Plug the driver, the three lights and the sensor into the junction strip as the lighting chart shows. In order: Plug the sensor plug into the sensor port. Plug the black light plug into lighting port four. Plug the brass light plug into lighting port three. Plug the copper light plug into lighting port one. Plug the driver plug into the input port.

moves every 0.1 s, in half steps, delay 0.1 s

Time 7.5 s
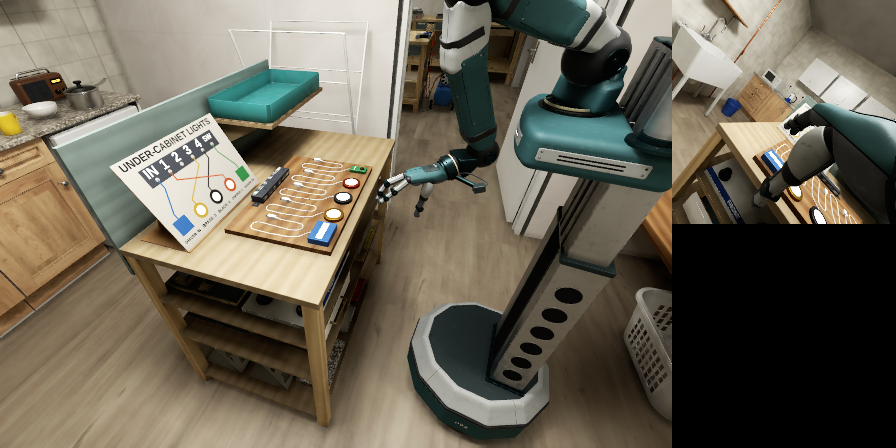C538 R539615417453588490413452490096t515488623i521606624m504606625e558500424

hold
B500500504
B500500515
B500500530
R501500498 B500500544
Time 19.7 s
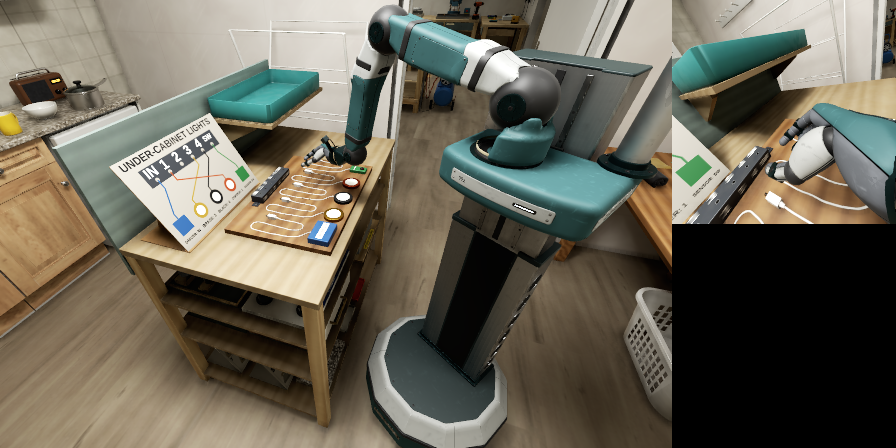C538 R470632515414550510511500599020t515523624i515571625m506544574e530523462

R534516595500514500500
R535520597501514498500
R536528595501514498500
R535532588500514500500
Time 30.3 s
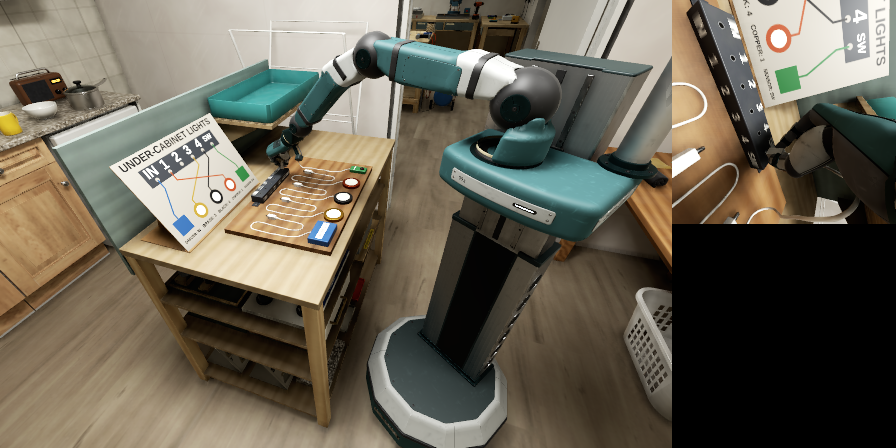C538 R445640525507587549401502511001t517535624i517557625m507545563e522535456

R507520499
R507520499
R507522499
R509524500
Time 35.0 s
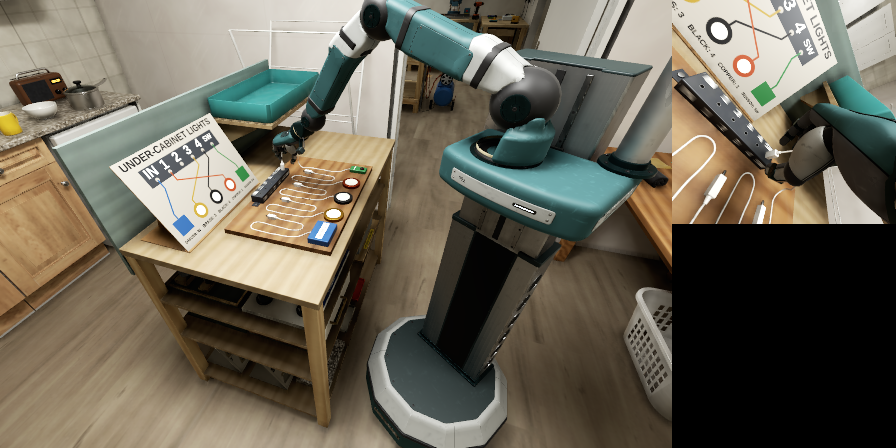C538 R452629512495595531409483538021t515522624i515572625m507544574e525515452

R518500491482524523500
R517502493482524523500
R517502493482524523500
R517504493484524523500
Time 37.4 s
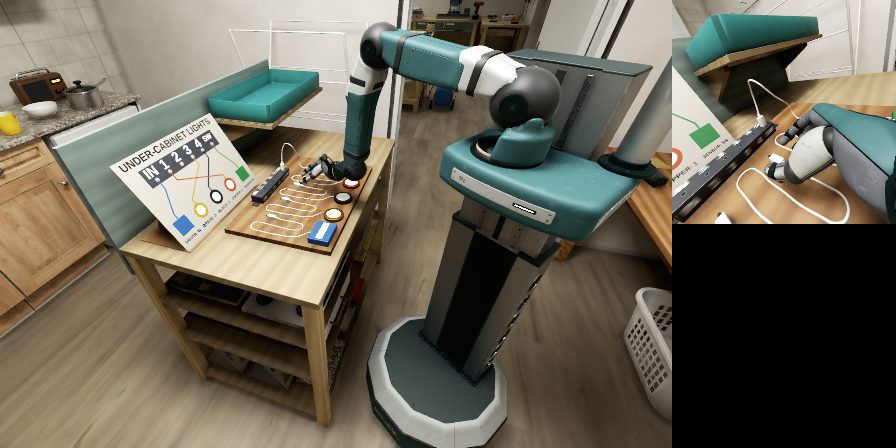C538 R467642502415553503502498600021t515522625i515572625m507544574e525531460

R495520502499500502500
hold
hold
hold
hold
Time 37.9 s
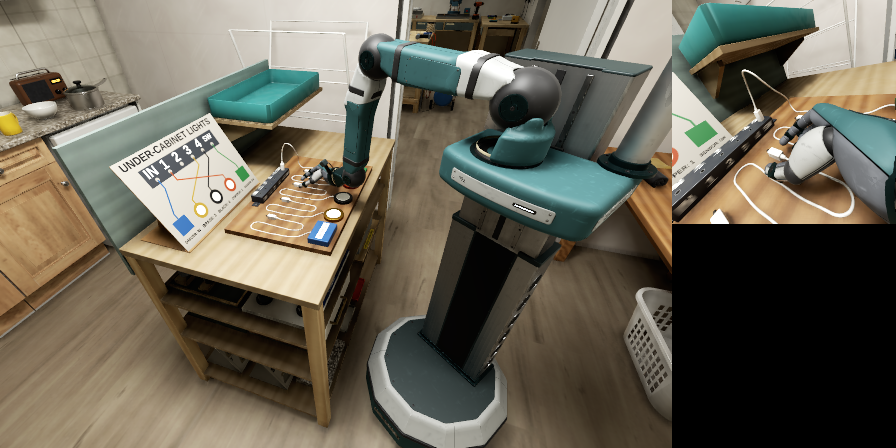C538 R467647503414550504504500600021t515522625i515572625m507544574e525537460

hold
R493508510
R484514519
R482518518
R488516512
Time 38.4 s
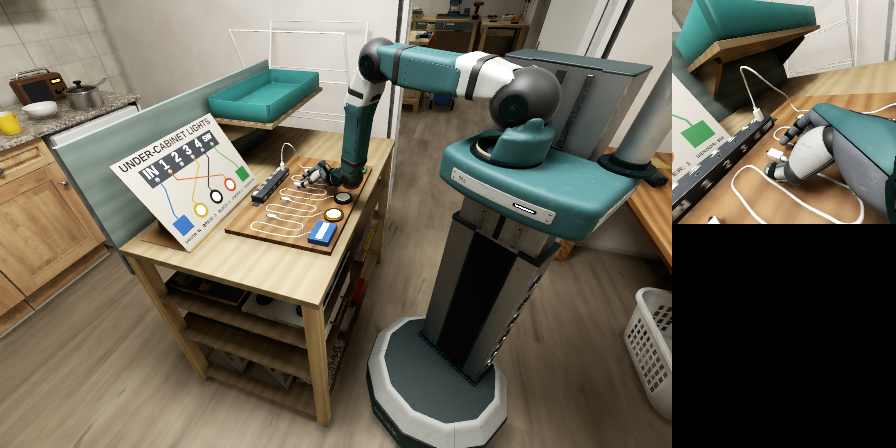C538 R464649505414550504504500600021t515522625i515572625m507544574e525539460

R496514505
R499512502
hold
hold
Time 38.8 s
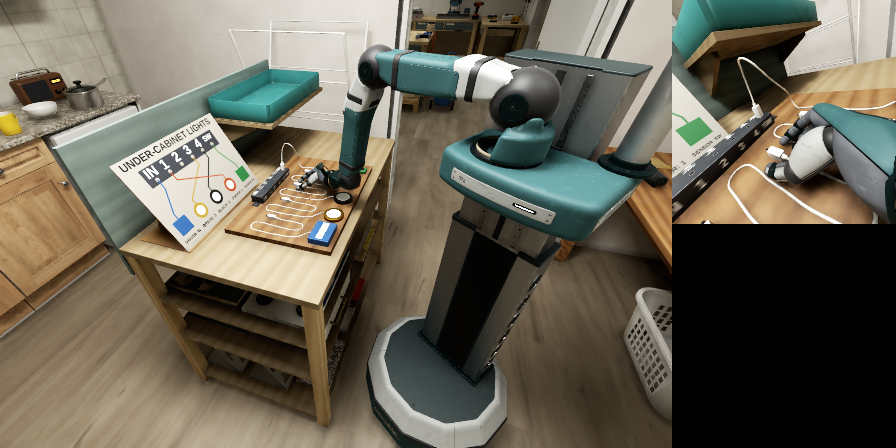C538 R463652506414550504504500600021t516522625i515572625m507544574e525542461

Rt499500500
hold
Rt499506500i500495500
hold
Rt499506500i500495500
Rt499506500i500494500
Rt499506500
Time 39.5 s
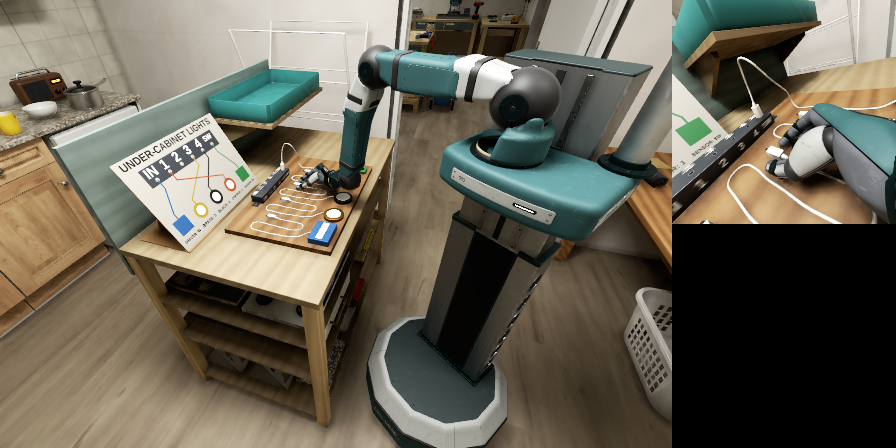C538 R463652506414550504504500600014t516527625i515568626m507544574e525543461

Ri500494500
Rt499506500i500494500
Rt499506500i501494500
Rt499506499i501493499
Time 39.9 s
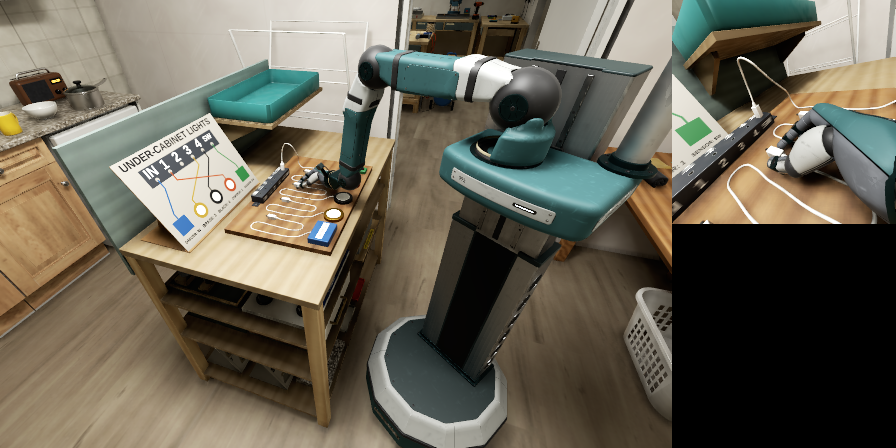C538 R463652506414550504504500600006t516532625i516562626m507544574e525543461

Rt498503499i500496499
Rt499508497i501493497
Rt500514495i502487495m500500497
Rt501518494i503484494
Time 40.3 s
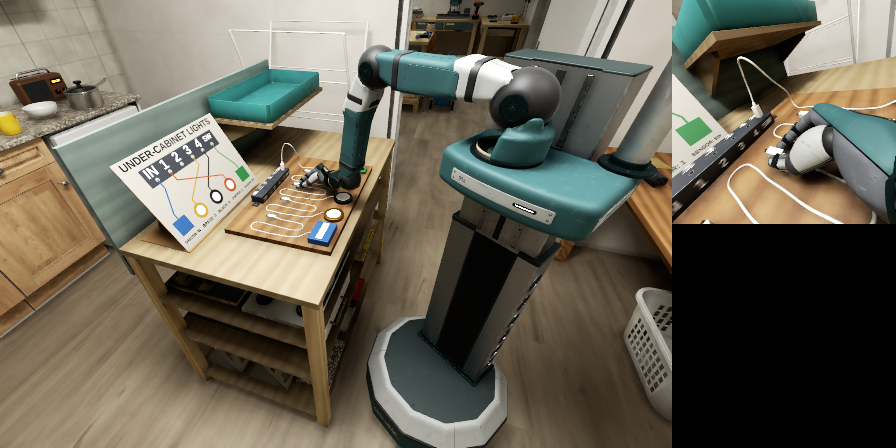C538 R463652506414550504504500600002t516534625i516559626m507544574e525543461

Rt500512496i502489496m500500497
Rt499507498i501493498m500500497
Rm500500497
Rm500500497
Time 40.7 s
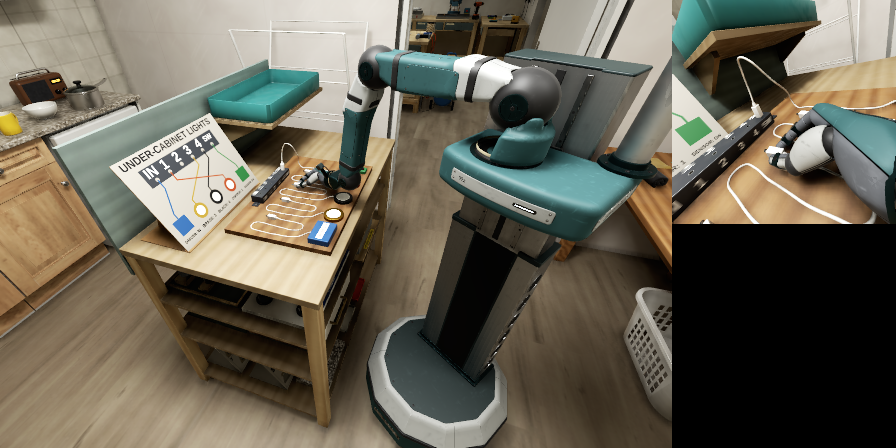C538 R463652506414550504504500600001t517536624i516559625m507544570e525543461

R500498500m500500497
R500486500
R497470501501498498500t500507498i501492498m500500497
R495454502507494490500
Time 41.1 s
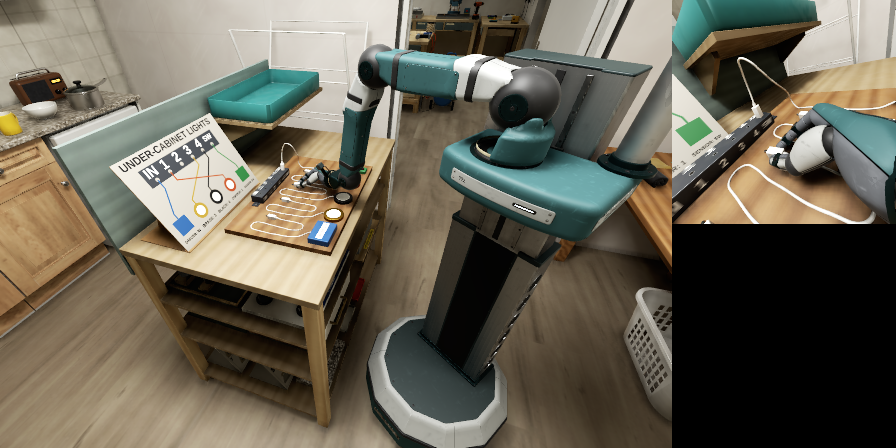C538 R463651506414550504504500600001t516536624i516560626m507544567e525542460

R491448505511490481500
R488452505516486477500
R488460505518484473500
R487468505518484473500
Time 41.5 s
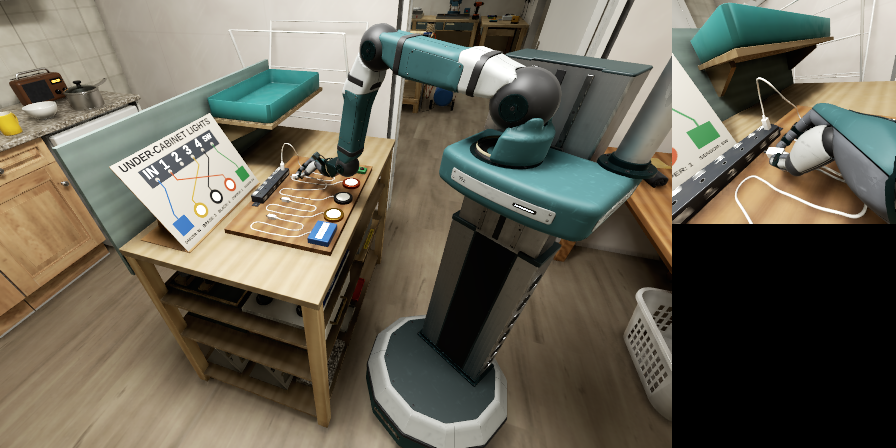C538 R462642507419558503499494600001t515536624i516560626m507544565e525531460

R487474505518482473500
R487478505519482471500
R487480505519480471500
R487482505518480473500
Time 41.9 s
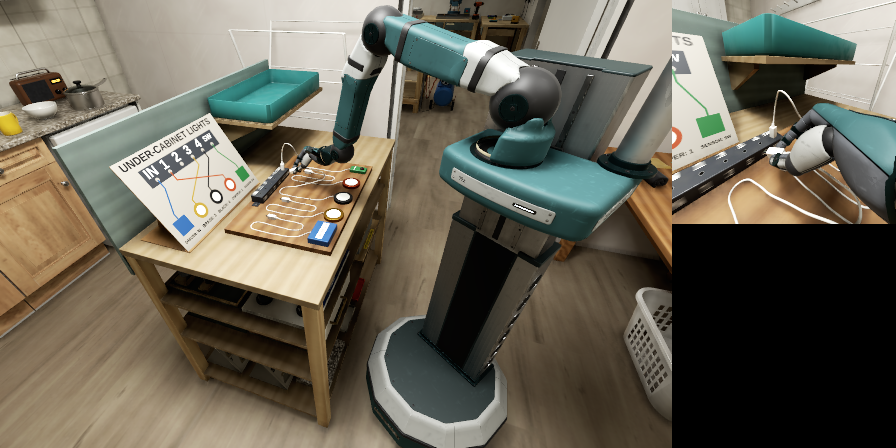C538 R460637508431573502484482597001t515536624i516560626m507544565e526523458

R489484504518480473500
R488484503518480473500t502507498m500500499
R488486503517480475500
R487488505517478475500
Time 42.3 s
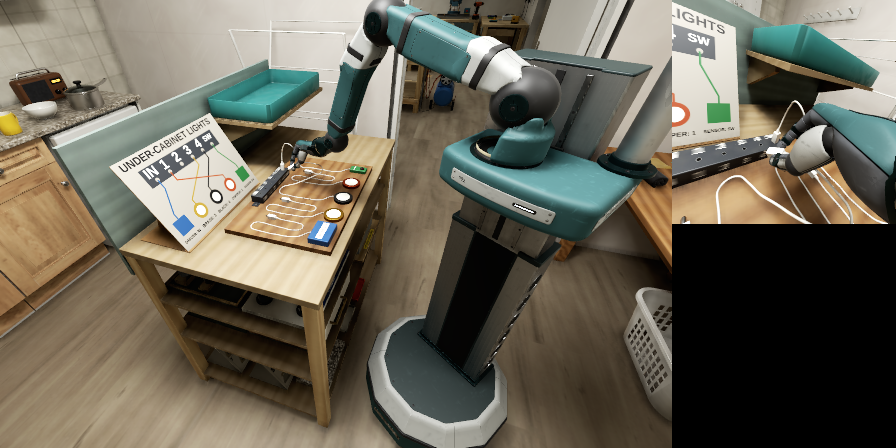C538 R458633509449586504464474589001t516536624i516560626m507544565e527518456

R487490505515478474500
R488490503515478474500
R488490503517476475500
R487492505517476475500
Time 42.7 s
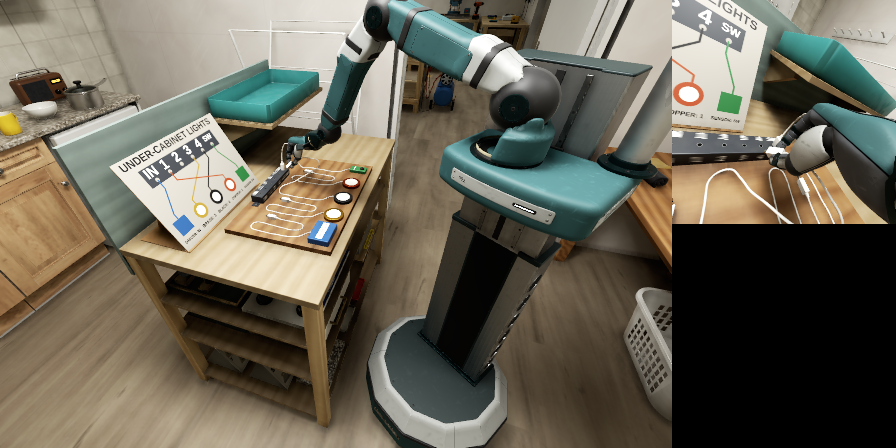C538 R456631510465594508445473579001t516536624i516560626m507544564e527515455

R487494505516476477500
R488496503516476477500
R488496503516476477500
R486496502516474477500
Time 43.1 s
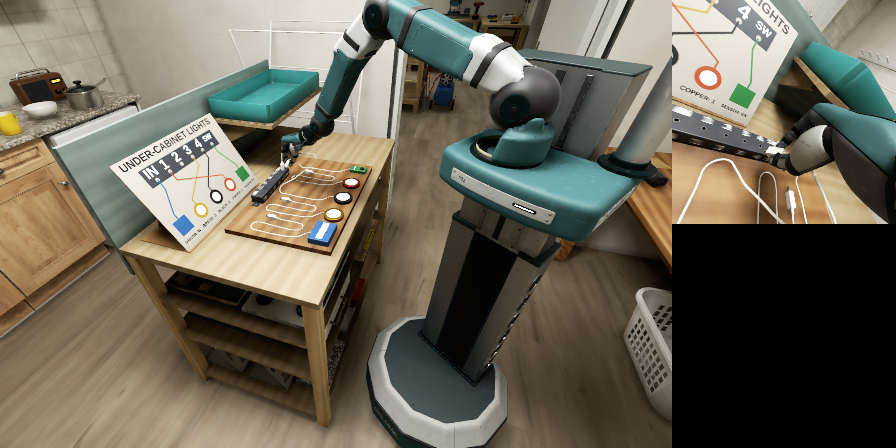C538 R454630511481597515428476565001t516536624i516560626m507544564e526515454

R486496502516474477500
R485498504515474478500
R488500503515474478500
R488500503513474478500
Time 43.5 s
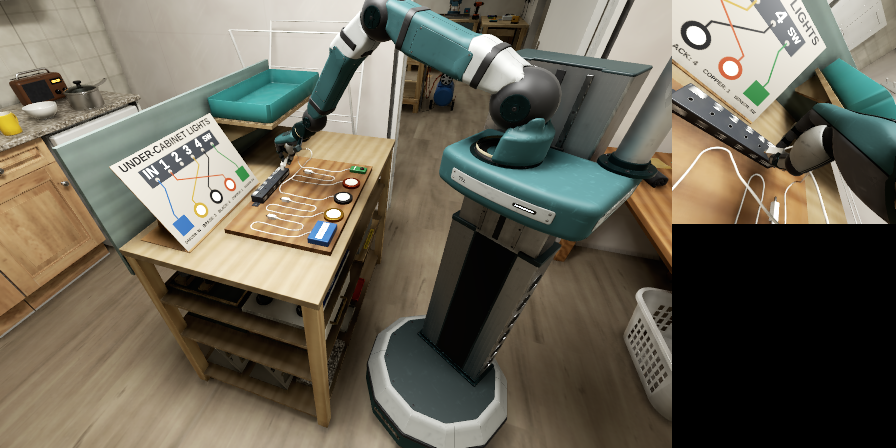C538 R451630512494597524414483547001t516536624i516560626m507544564e525516453

R488502503513474478500
R485504504515472478500
R485504504514472480500t502507498i501491497
R483506503514472480500
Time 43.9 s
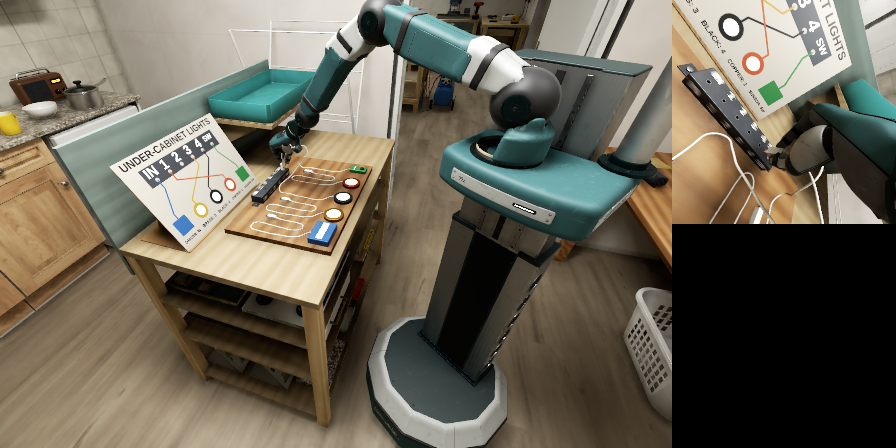C538 R449630514504594534404494528001t516536624i516560626m507544564e524518453

R483510503514472480500
R479514506514472480500t501508498
R479520507513474482500t500507498i501492498
R479526507508482488500t500509497i501491497m500501499
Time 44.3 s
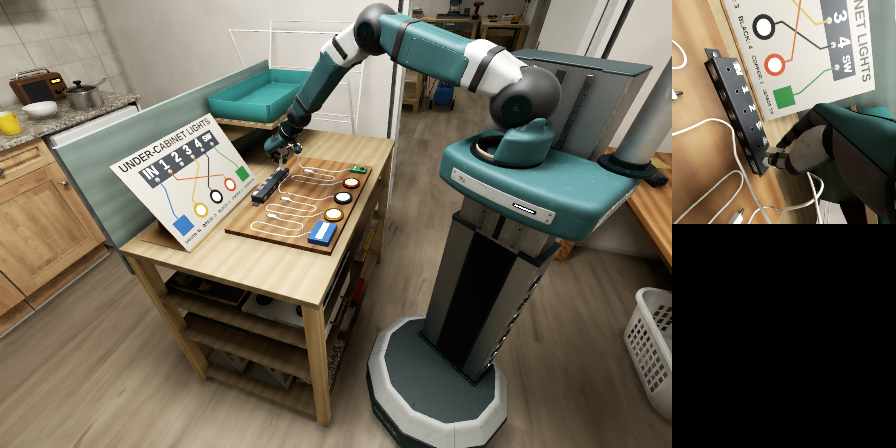C538 R446632515510589545401507508001t518536625i516559626m507544564e521523452

R479526507504490493500t501510496i502489496
R487516505t500509498i501490497
R496506500t500507498i501492497
R498500499501500503500
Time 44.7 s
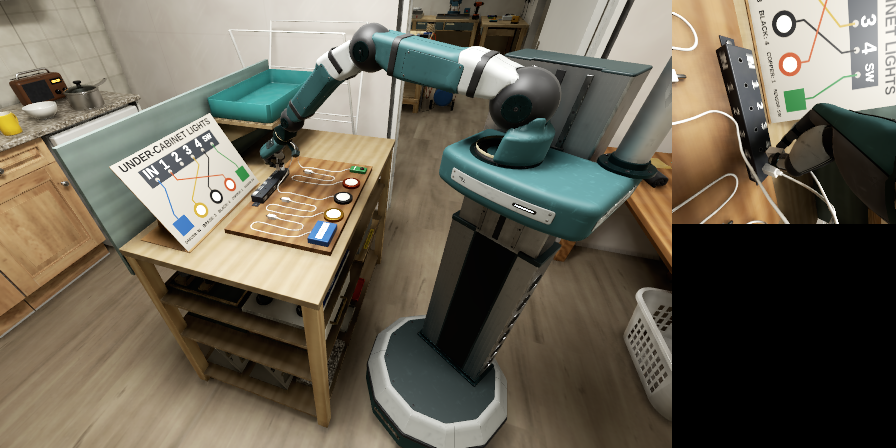C538 R442636517511586549401514499001t517536624i516559625m507545563e520531453

hold
Rm500500501
hold
R500502500
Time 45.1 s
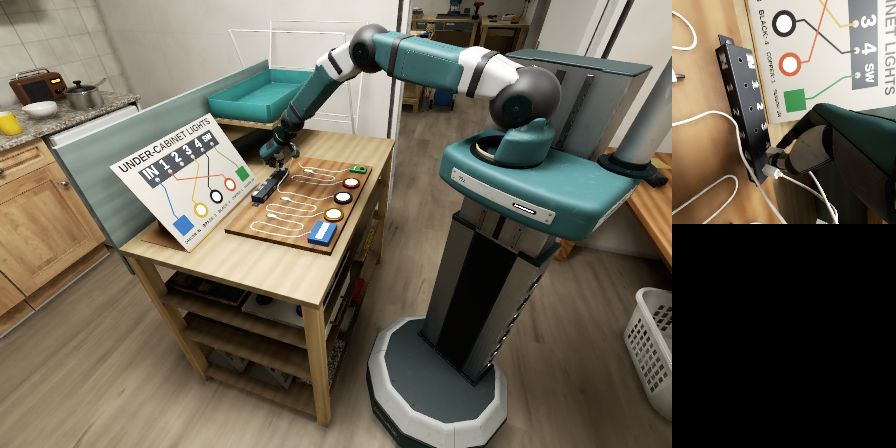C538 R441637517511586549401513499002t517535625i516559625m507545563e519531453

R500508500
R500510500
R500510500
R503508499
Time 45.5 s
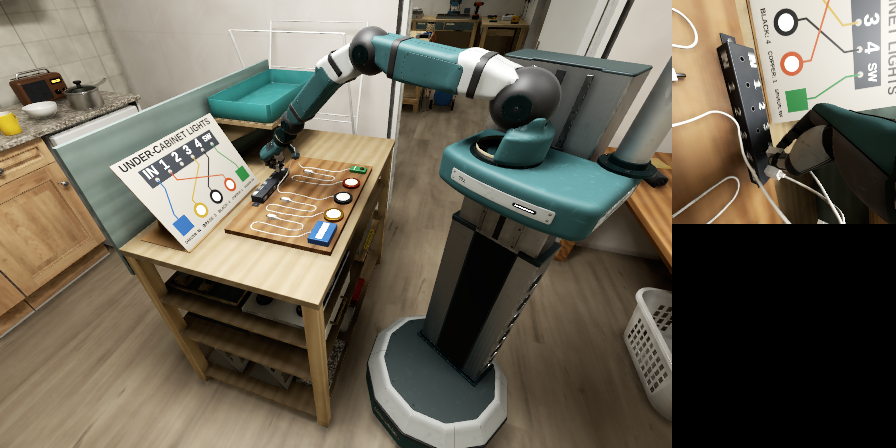C538 R441638517511586549401513499002t517535625i516559625m507545564e519532453

R503508499
R502508501
R502510501
Rt501509497i502491497
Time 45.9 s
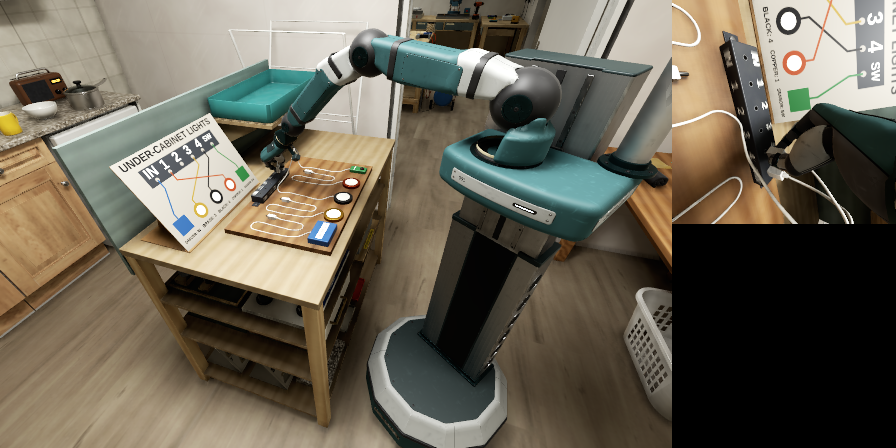C538 R442640517510586550401513499002t517535625i516559625m507545564e519534453

Rt501511497i501490497m500500499
Rt502512496i502488496
Rt502514496i502487496
Rt502516495i503484495
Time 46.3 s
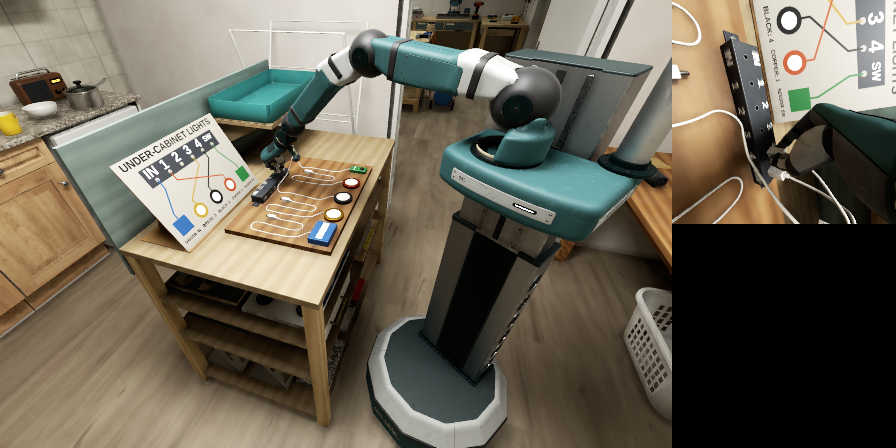C538 R442640517510586550401512499001t516536624i516559625m507545563e519534453

R503506499498500499500t502523491i504478490
R503508499496502498500t503523491i505476490
R504510500i504476489
R506514501
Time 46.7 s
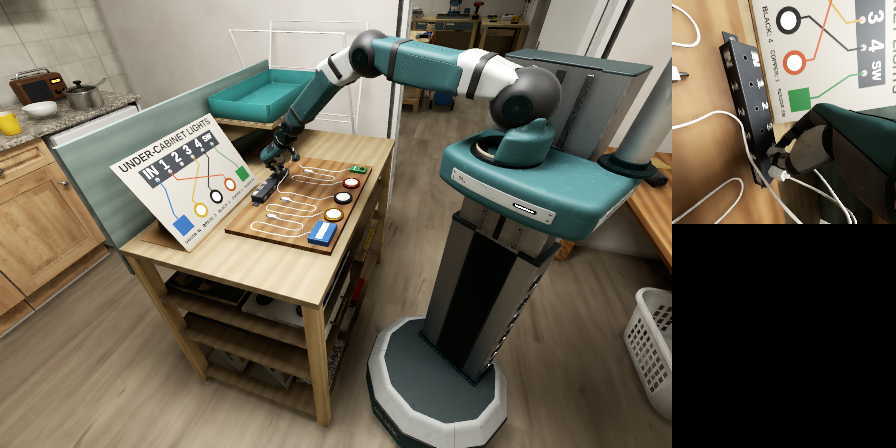C538 R442640517511587549401513500000t516536624i516558625m507545563e519534453

R506516501
R506518501
R506520501
R509522500
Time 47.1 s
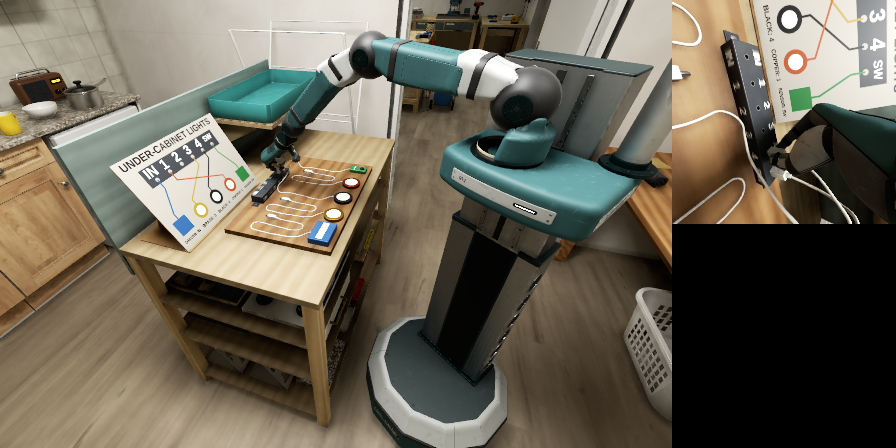C538 R442641517511587549401512500000t517536624i516558625m507545563e519535453

R509524500
R506524501
hold
R509518500
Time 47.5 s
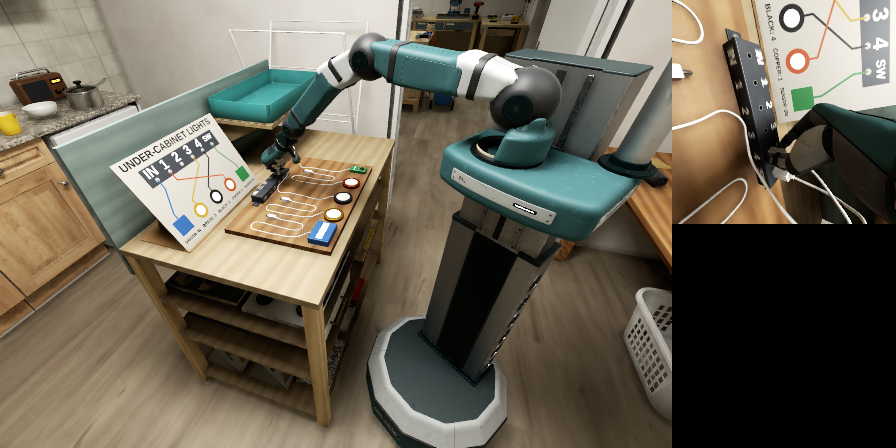C538 R442642517511587549401512500000t516536624i516558625m507545563e519535453

hold
hold
R504510502
R502502501
R502498501
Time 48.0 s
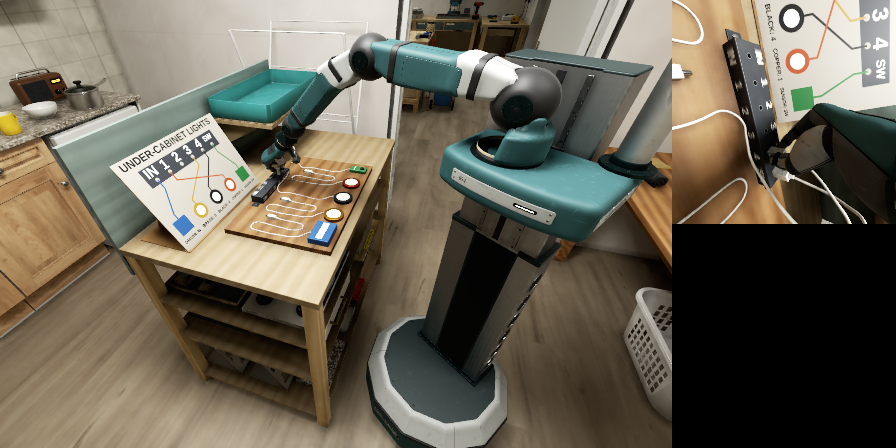C538 R442642517511587549401513500000t517536624i516558625m507545563e519536453

R502496501
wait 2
R502500501t501512496i502488496
R500502500t499500500i500499500
Rt500498500i500502500
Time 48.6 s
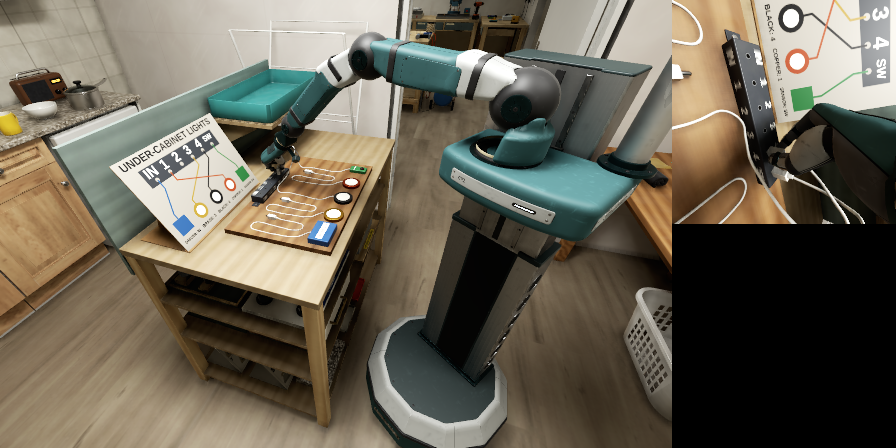C538 R442642517512587548401513500000t517536624i516558625m507545563e519535453

R500498500t500496500i499504500
R499488493t500489499i500510499m500500502
R499474484500498500500t499486499i500514499m500498506
R502460470500496500500t499490500i500509500m500499504
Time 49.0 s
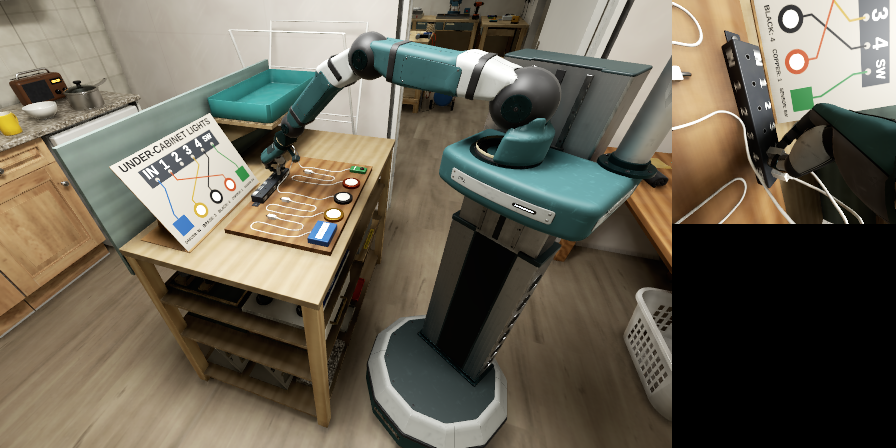C538 R442641516511587548401513500007t517531625i515563625m507545563e519534453

R506456461499498502500m499499508
R513458455493508510500t499500500
R518466455488520516500i500499500m499500506
R518476460484526519500m500500502
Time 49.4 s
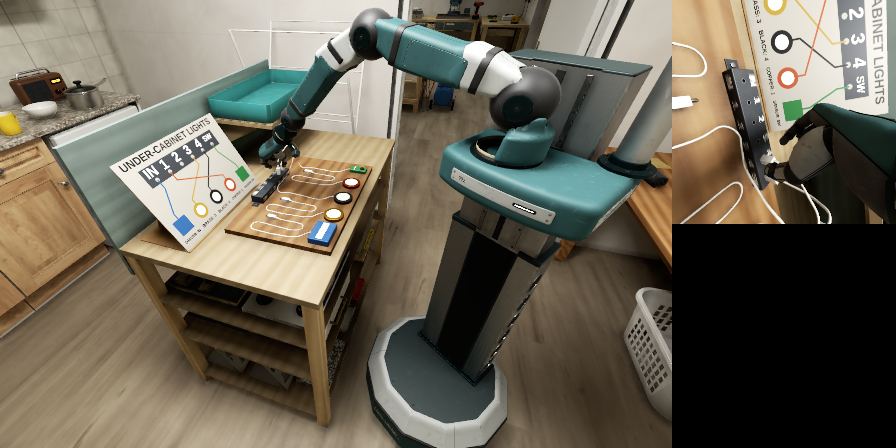C538 R443632509509588547401510500021t516522624i515572625m506543571e520522450

R516486468483528521500m500500502
R514492476483528521500
R515496478483528521500
R516498481483526521500
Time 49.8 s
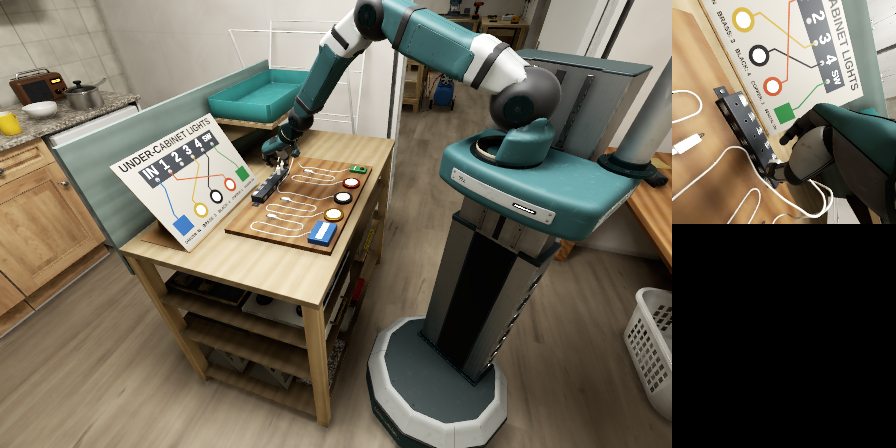C538 R446629501503594535402496519020t515522624i515572625m506543574e522514447

R515498483483526521500
R515500483482526523500
R515502483482526523500
R515502483482526523500
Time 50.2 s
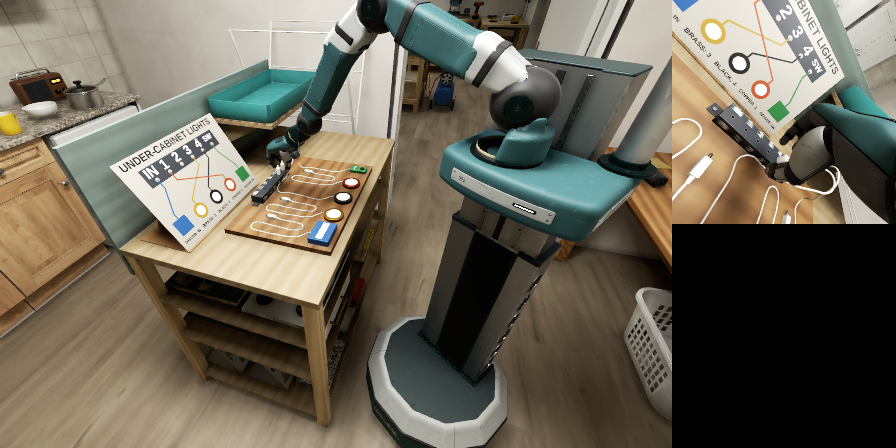C538 R449629497495597525408486537020t515522624i515572625m506543574e523510447

R514504485482524523500
R514504485482524523500
R516506486481524524500
R516506486481524524500
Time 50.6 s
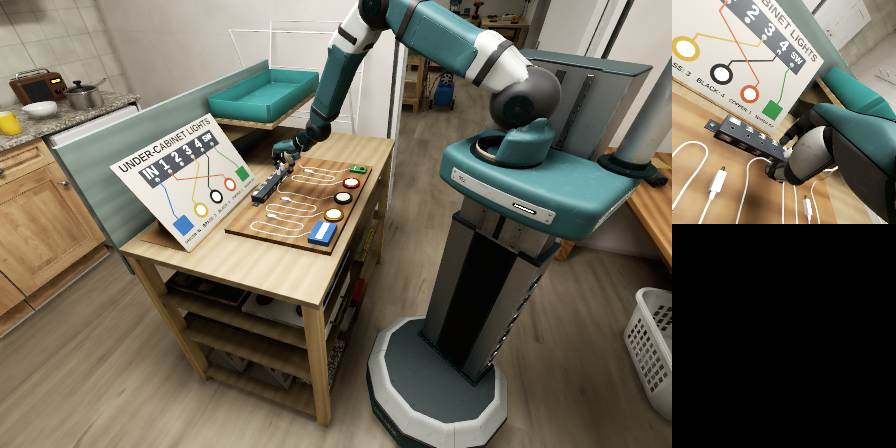C538 R451629493480597513422476557020t515522624i515572625m506543574e523509447

R514508485480524523500
R514510485480522523500
R515510487480522523500
R515510487480522523500
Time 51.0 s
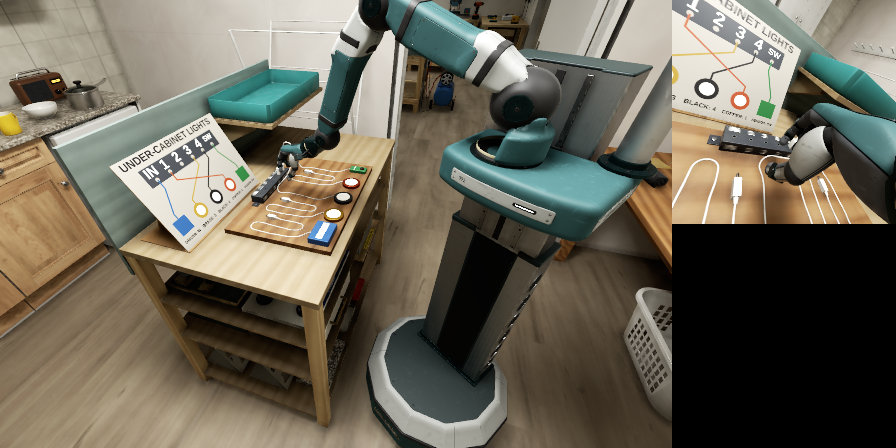C538 R454631489464593504438473573020t515522624i515572625m506543574e523510447

R513512486481520524500
R514514485481520526500
R514514485479520525500
R513514486479520525500
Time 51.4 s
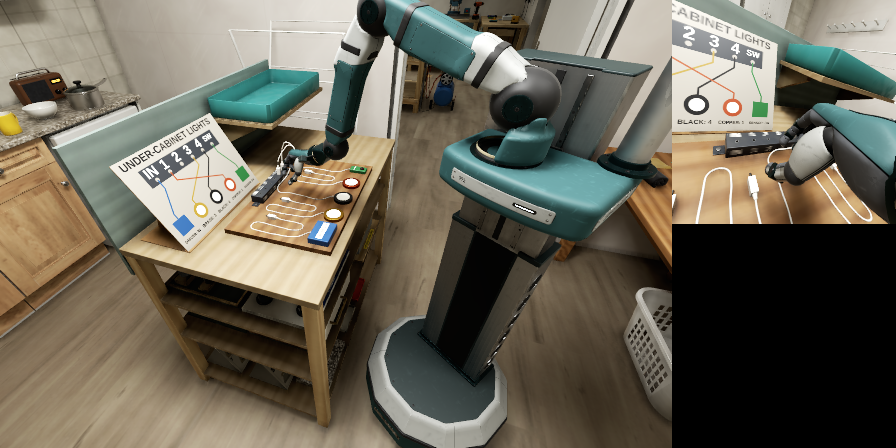C538 R456633486448585497455475586020t515522624i515572625m506543574e522513448

R513516486479518525500
R513518486479518525500
R512520486478518527500
R511522487478518527500
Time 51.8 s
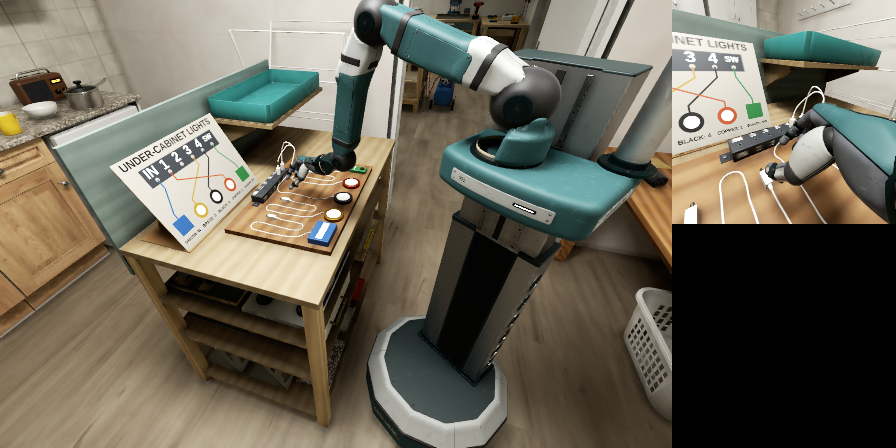C538 R459635483433574493471483594020t515522624i515572625m506543574e521518449

R512526486478516527500
R507534486478514527500
R504540487479512525500
R499540493486508515500
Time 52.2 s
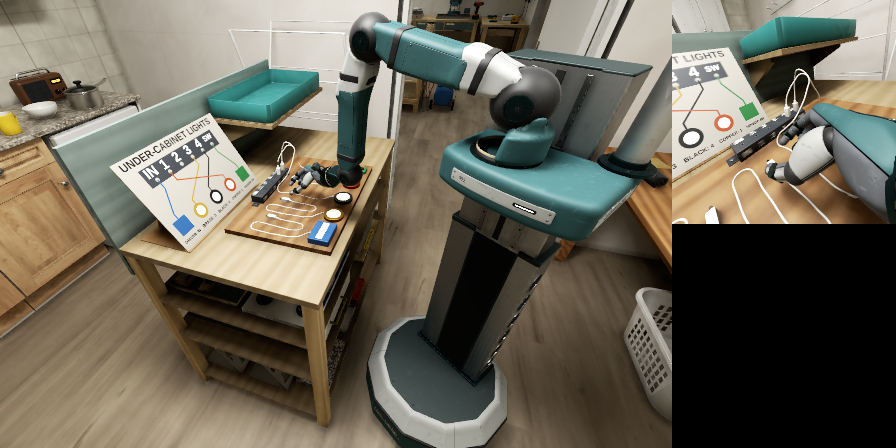C538 R460640480418557491485494599020t515522624i515572625m506543574e518527450

R495536497
R496522500499500502500
hold
hold
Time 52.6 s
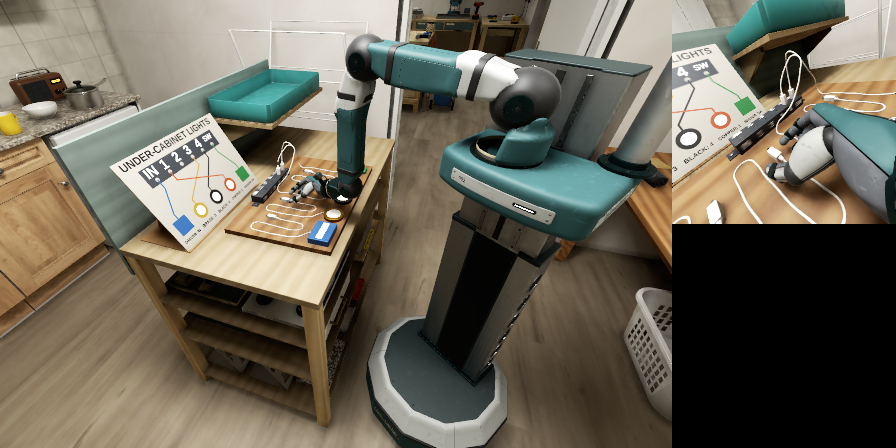C538 R459647479414551490489500599020t515522624i515572625m506543574e517536450

hold
hold
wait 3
R488506510
R478514518
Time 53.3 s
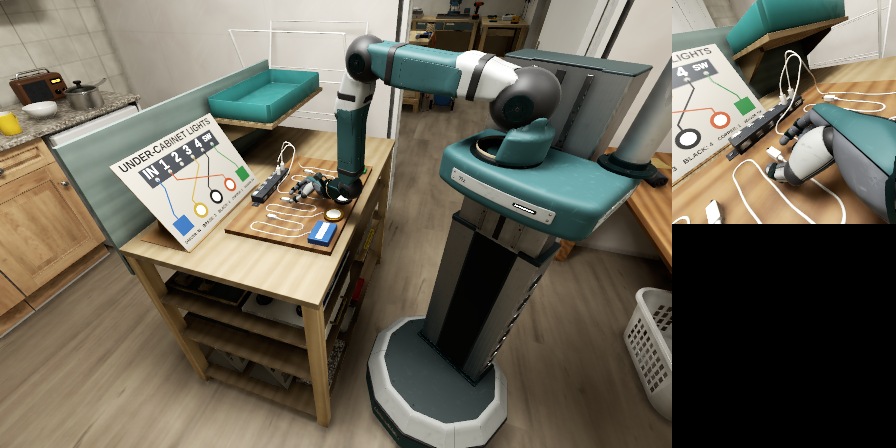C538 R459647479414550490489500599020t515522624i515572625m506543574e517536450

R479518516
R488518507
R494514504
R499512502
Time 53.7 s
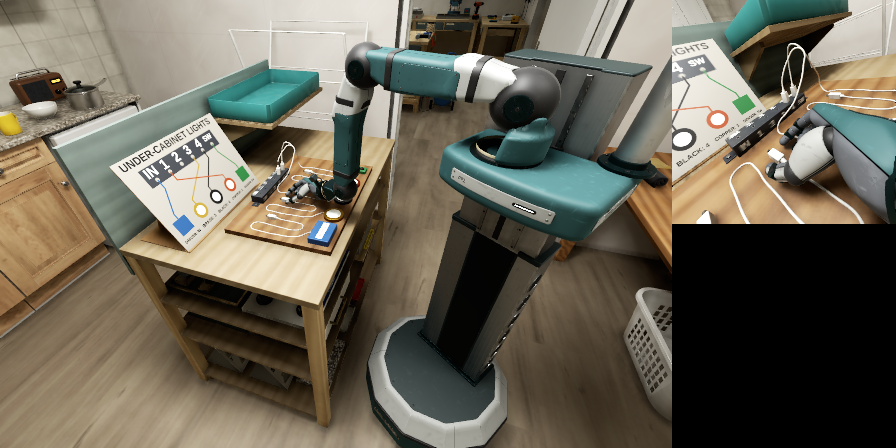C538 R455650482414550490489499599020t515522624i515572625m506543574e516540450

hold
hold
Rt499503500i500498500
Rt499508499i500492499m500500498
Rt500514497i501487497m500500497
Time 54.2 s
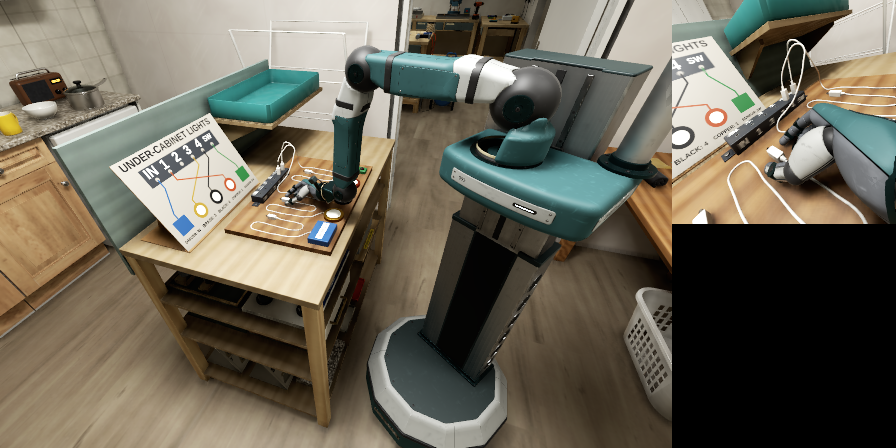C538 R455652482414550490489499599019t516523624i516572625m506543574e516541450

Rt500515496i501485496m500500497
Rt500512497i501489497m500500497
Rt499505499i500495499m500500497
Rt499499501i500500501m500500497
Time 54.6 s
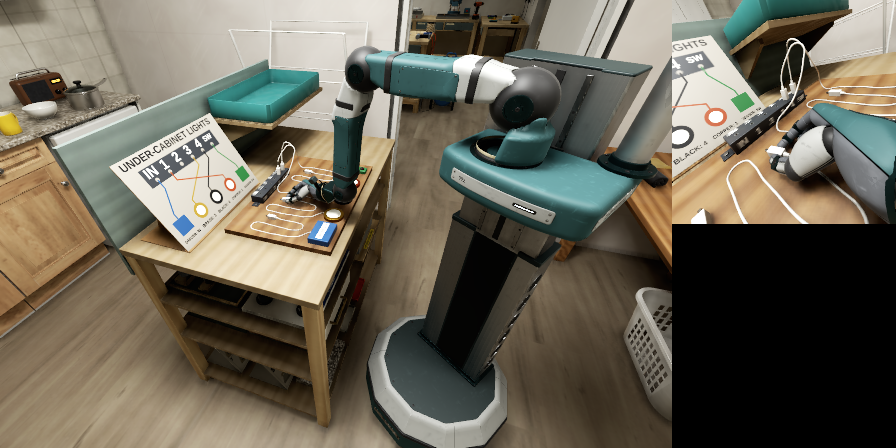C538 R455652482414550490489500599001t517535622i516560623m506543570e516541450

Ri500501501m500500497
Ri500499501m500500497
Rt499501501i500498500m500500497
Ri500497499m500500497
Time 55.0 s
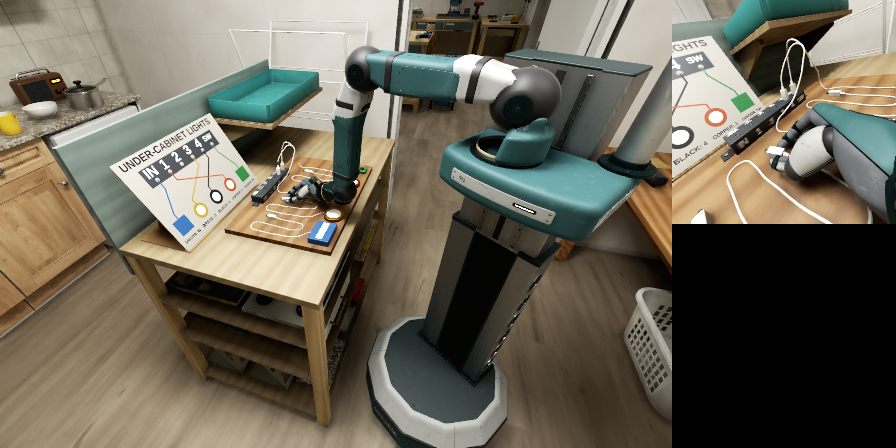C538 R455652482414550491489499599003t516534622i516561624m506543567e516541450

Rt499503500i500496499m500501498
Rt500505499i501495499m500501498
Rt500506498i501493498
Rt500508497i501492497m500501499
